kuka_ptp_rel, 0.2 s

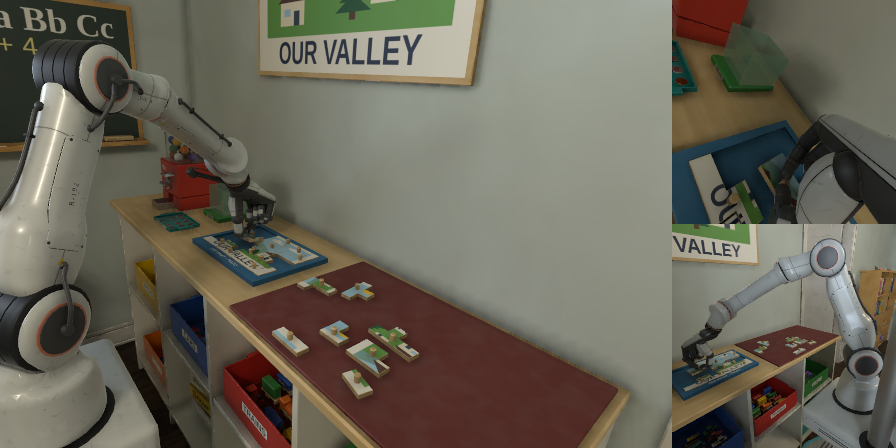R joints -32 18 102 -7 26 -6, 605 368 33, 0 0 -100, 85 53 0, 0, tips 24 50 154, 26 78 157, 9 64 89, -14 61 80, -31 59 72. Torso joints 355. Base. Camera 50 -639 479, 63 70 -33, 75 -65 5

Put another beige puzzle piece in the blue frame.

PTP_REL {A1 -0.10, A2 0.20, A3 -0.02, A4 -0.08, A5 -0.22, A6 0.26}
GRIP(0.5)
SET_thumb({thumb_x 0.0, thumb_y -2.1, thumb_z 0.1})
SET_index({index_x -0.1, index_y 1.8, index_z 0.8})
